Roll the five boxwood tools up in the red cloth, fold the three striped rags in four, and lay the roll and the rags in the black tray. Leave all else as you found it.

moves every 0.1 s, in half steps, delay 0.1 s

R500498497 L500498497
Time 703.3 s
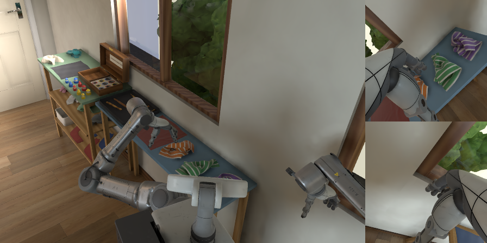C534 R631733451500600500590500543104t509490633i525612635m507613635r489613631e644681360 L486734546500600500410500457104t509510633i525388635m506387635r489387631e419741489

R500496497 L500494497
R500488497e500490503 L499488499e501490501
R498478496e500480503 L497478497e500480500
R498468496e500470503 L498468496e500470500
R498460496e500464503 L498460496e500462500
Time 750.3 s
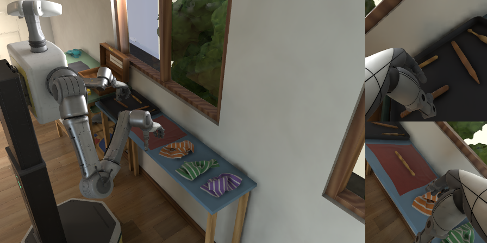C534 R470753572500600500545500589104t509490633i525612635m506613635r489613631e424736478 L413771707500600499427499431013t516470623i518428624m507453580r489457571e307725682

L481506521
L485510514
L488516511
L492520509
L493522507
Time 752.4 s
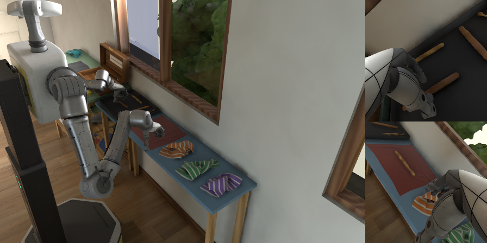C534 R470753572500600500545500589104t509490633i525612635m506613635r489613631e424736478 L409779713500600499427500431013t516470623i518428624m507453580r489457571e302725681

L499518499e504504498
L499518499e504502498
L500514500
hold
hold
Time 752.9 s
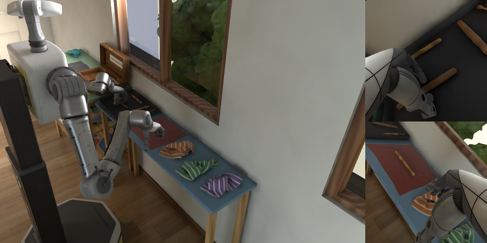C534 R470753572500600500545500589104t509490633i525612635m506613635r489613631e424736478 L409784714500600500427500431013t516470622i518429623m507453580r489457571e303726680

hold
Lt501498500i500501501
Lt501495500i500504501
hold
Lt501495500i500504500
Lt501495500i501505500
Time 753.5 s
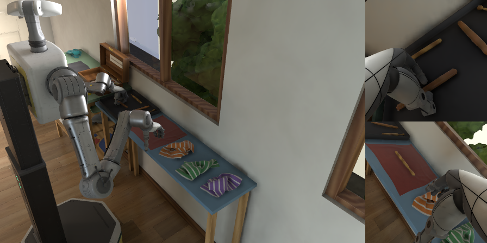C534 R470753572500600500545500589104t509490633i525612635m506613635r489613631e424736478 L409784714500600500427500431007t517466622i518432623m507453580r489457571e303726680

Lt501495500
Lt501495500i501504501
Lt500499499i499500500
Lt500497499i500503499m500500498r500500499
L497504497t500496498i500504498m500500496r500500497
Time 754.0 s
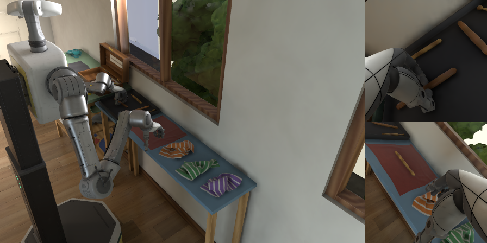C534 R470753572500600500545500589104t509490633i525612635m506613635r489613631e424736478 L409784713500600500427500431001t518462622i519435623m507453580r489457571e303726680

hold
Lt500495499m500500497r500500497
Lm500500497r500500497
Lt500496499m500500497r500500497
Lt500496499m500500497r500499497
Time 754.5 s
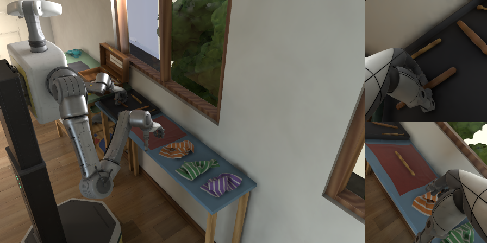C534 R470753572500600500545500589104t509490633i525612635m506613635r489613631e424736478 L409784713500600500427500431000t518461622i519435623m507453574r489456566e303726680

Lt500496499m500500497r500499497
hold
Lt500496499m500499498r500499498
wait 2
L497498497
L497494497
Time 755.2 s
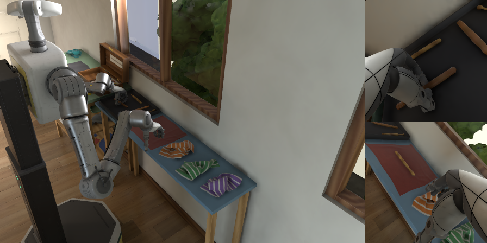C534 R470753572500600500545500589104t509490633i525612635m506613635r489613631e424736478 L409784713500600500427500431001t518461622i519435623m507452570r489455562e303726680

L499486499
L500480500
L500476497
L500476497
L501474496
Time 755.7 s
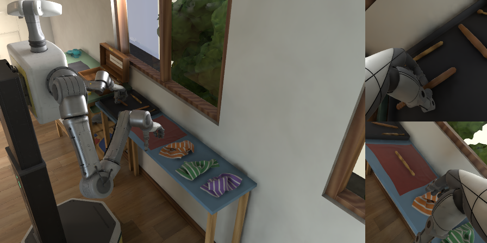C534 R470753572500600500545500589104t509490633i525612635m506613635r489613631e424736478 L409780713500600499427500431001t518461622i519435623m507452570r489455562e302725681

L504472493
L506472487
L512470481
L514474478
L517480475
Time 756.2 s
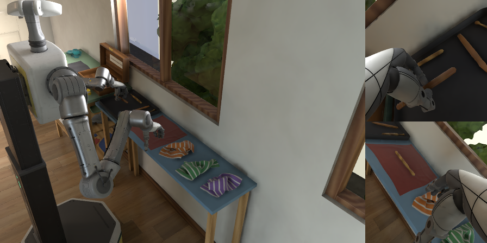C534 R470753572500600500545500589104t509490633i525612635m506613635r489613631e424736478 L411773710500600499427500431001t518461622i519435623m507452570r489455562e303724682

L518486471
L521490468
L523492462501500499500t500496498i501505498m500500499
L529494456t500496498e528516490
L531494450503502497500t500496499e532518488
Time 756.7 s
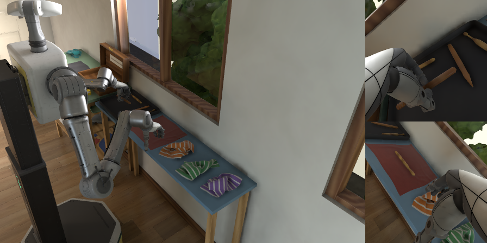C534 R470753572500600500545500589104t509490633i525612635m506613635r489613631e424736478 L416770702501600500427500431001t518461622i519435623m507452570r489455562e308727680

L535494445503502497500t500495499i501504499e534522482
L538494442504502496500t500495499e538524478
L540494439504502496500t500495498
L542496438504502496500t499496498
L543496436503502497500t499496498
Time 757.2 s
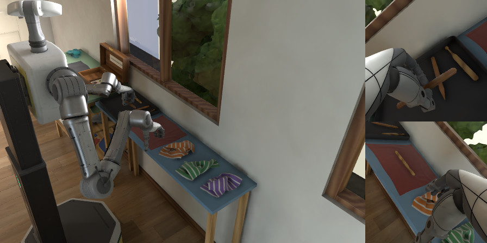C534 R471753572500600500545500589104t509490633i525612635m506613635r489613631e424736478 L427769688504600503426505432001t518461622i519435623m507452569r489455562e317733676

L541498435503504497500t499496499
L540498437504504496500t499496499
L540498439504502496500t499496499e542514473
L538498442502502494500t499496498e544512475
L538500442502502494500t499496498e541512472
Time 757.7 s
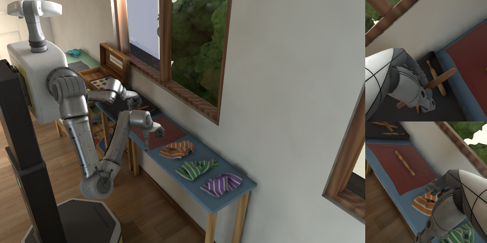C534 R471753572500600500545500589104t509490633i525612635m506613635r489613631e424736478 L438769672507600506425509434001t518461622i519435623m507452569r489455562e329738668

L539502441504502496500t499496499i500505498
L540502439504502496500t499496499
L543504436502504494500t500496499
L544508435502504494500t500495498e545510465
L543510436504502496500t500495498e547506465
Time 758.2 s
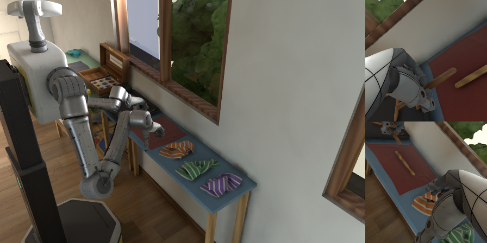C534 R471753572500600500545500589104t509490633i525612635m506613635r489613631e424736478 L450770656511599509424515437001t518461622i519436623m507452569r489455562e339742659

L542510438504502496500t500495499e545506465
L540510439502502494500t500496499e540504464
L535512445502502494500t500496499
L531512453t500495498
L525512463501502499500t500495498
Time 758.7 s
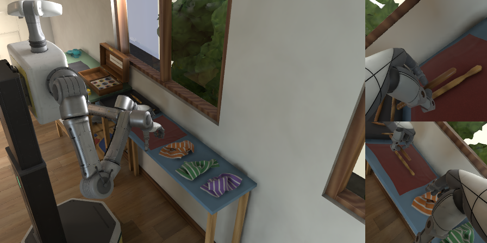C534 R471753572500600500545500589104t509490633i525612635m506613635r489613631e424736478 L461773641515598512424519438001t518461622i519436623m507452569r489455562e351743650

L519510469501502499500t500495499
L514512478t499496499
L510514482t499496499
L508514485t499495498
L505514488t499495498
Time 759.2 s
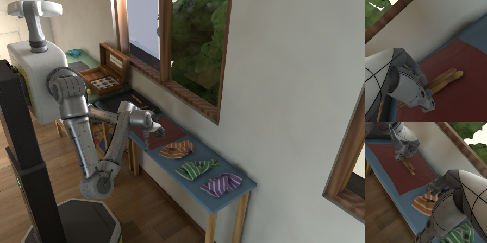C534 R471753572500600500545500589104t509490633i525612635m506613635r489613631e424736478 L466777634516598513423520439001t518461622i519436623m507452569r489455562e356743644

L504510493t499495498
L502508494t499496499
Lt499496499
Lt499496499
Lt499495498
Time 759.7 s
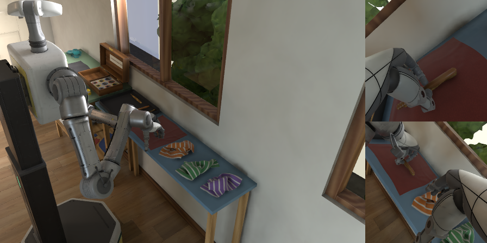C534 R471753572500600500545500589104t509490633i525612635m506613635r489613631e424736478 L468779633516598513423520439001t518461622i519436623m507452569r489455562e357743642

Lt499495498
Lt499495498
Lt499496499
Lt499496499
L496498502t499496499
